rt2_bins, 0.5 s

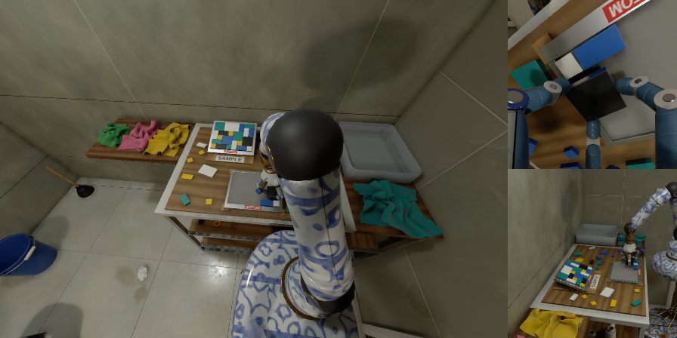R 387 111 62, -6 -14 -99, 86 50 -13, 59, tips 0 -36 147, 32 19 146, -33 21 147. Base. Head 6 53. Camera 14 159 703, 60 6 -80, 11 -99 0

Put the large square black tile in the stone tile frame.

0 127 127 115 131 132 128 175 128 128 128 128 128 128 128 128 128 128 128 128 128 128
